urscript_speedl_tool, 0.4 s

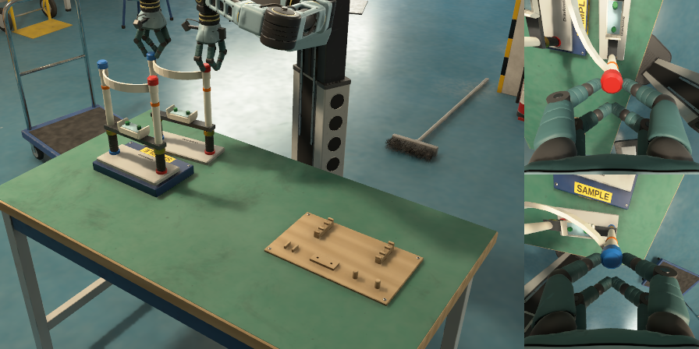R -337 732 1921, 0 100 0, -93 0 36, 22, tips 19 -19 130, 19 20 130, -19 5 126, -19 -5 126. L -150 732 1800, 0 100 0, 43 0 90, 23, tips 19 19 130, 19 -19 130, -19 -5 125, -19 5 125. Base. Camera 1787, 0 52 85, 100 0 0

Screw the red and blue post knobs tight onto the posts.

speedl(in_tool([-0.001, -0.009, 0.003, 0.00, 0.00, 0.41]), a=5) # right
rq_move(237) # right
set_thumb([0.000, 0.000, 0.000]) # right
set_index([0.000, -0.002, 0.000]) # right
set_middle([0.000, 0.000, 0.000]) # right
set_ring([0.000, 0.000, 0.000]) # right
speedl(in_tool([0.001, -0.008, 0.002, 0.00, 0.00, 0.42]), a=5) # left
rq_move(238) # left
set_thumb([0.000, 0.000, 0.000]) # left
set_index([0.000, 0.000, 0.000]) # left
set_middle([0.000, 0.000, 0.000]) # left
set_ring([0.000, 0.000, 0.000]) # left
set_base([0.000, 0.000, 0.000])
